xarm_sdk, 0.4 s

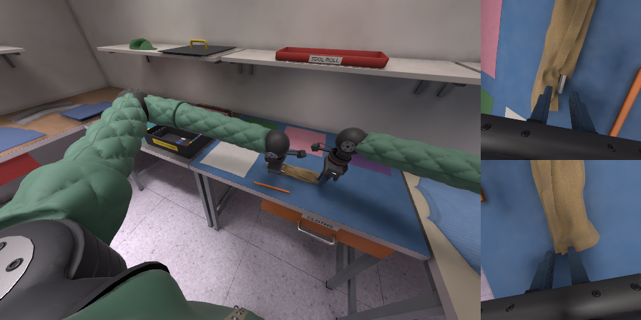R 676 -85 783, 0 14 -99, 100 0 0, 23. L 664 90 803, 47 -7 -88, -88 -4 -47, 28. Base. Camera 140 34 1283, 69 31 -65, 41 -91 0
right.set_servo_cartesian([676.5, -85.5, 782.9, -180.0, -8.1, 89.8])
right.set_gripper_position(175)
left.set_servo_cartesian([663.9, 90.3, 803.0, -152.1, -4.4, -89.8])
left.set_gripper_position(218)
base.move(0.0, 0.0, 0.0)

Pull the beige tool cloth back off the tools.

right.set_servo_cartesian([678.4, -89.7, 797.2, -179.9, -8.1, 89.8])
right.set_gripper_position(233)
left.set_servo_cartesian([665.7, 112.1, 814.6, -160.9, -6.8, -91.1])
left.set_gripper_position(331)
